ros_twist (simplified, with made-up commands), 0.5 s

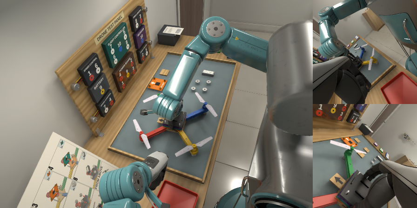R 487 -86 84, 0 -2 -100, 15 -99 2, 75, tips 15 1 125, 21 91 125, 4 92 125. L 396 194 182, 0 0 -100, -8 100 0, 0, tips 21 -44 80, 17 -47 124, 6 -43 74. Base. Camera 234 378 778, 38 -54 -75, -88 -47 -11

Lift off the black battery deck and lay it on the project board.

right_twist: {linear: {x: 0.000, y: 0.003, z: 0.009}, angular: {x: 0.00, y: 0.00, z: 0.00}}
right_gripper: {position: 0.061}
right_thumb: {thumb_x: 0.000, thumb_y: 0.000, thumb_z: 0.000}
right_index: {index_x: 0.000, index_y: 0.000, index_z: 0.000}
right_middle: {middle_x: 0.000, middle_y: 0.000, middle_z: 0.000}
left_twist: {linear: {x: 0.000, y: 0.000, z: 0.000}, angular: {x: 0.00, y: 0.00, z: 0.00}}
left_gripper: {position: 0.000}
left_thumb: {thumb_x: 0.000, thumb_y: 0.000, thumb_z: 0.000}
left_index: {index_x: 0.000, index_y: 0.000, index_z: 0.000}
left_middle: {middle_x: 0.000, middle_y: 0.000, middle_z: 0.000}
cmd_vel: {linear: {x: 0.000, y: 0.000}, angular: {z: 0.000}}
